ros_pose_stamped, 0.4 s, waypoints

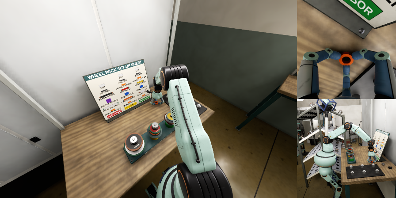R 520 -288 853, 1 0 -100, 1 -100 0, 31, tips 0 -24 132, 20 11 132, -20 11 132. Base. Head -36 44. Camera 39 161 1536, 58 -43 -69, -59 -80 0
pose: {position: {x: 0.5199, y: -0.2884, z: 0.8531}, orientation: {x: 1.000, y: 0.005, z: 0.007, w: 0.002}}
gripper: {position: 0.0305}
thumb: {thumb_x: 0.0000, thumb_y: -0.0243, thumb_z: 0.1319}
index: {index_x: 0.0203, index_y: 0.0109, index_z: 0.1317}
middle: {middle_x: -0.0197, middle_y: 0.0109, middle_z: 0.1320}
base: {forward: 0.0000, left: 0.0000, turn_left: 0.000}
head: {pan: -0.636, tilt: 0.765}

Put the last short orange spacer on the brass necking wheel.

pose: {position: {x: 0.4144, y: -0.2561, z: 0.9456}, orientation: {x: 1.000, y: 0.005, z: 0.007, w: 0.002}}
gripper: {position: 0.0157}
thumb: {thumb_x: 0.0000, thumb_y: -0.0210, thumb_z: 0.1305}
index: {index_x: 0.0152, index_y: 0.0081, index_z: 0.1290}
middle: {middle_x: -0.0142, middle_y: 0.0081, middle_z: 0.1292}
base: {forward: 0.0000, left: -0.0001, turn_left: 0.000}
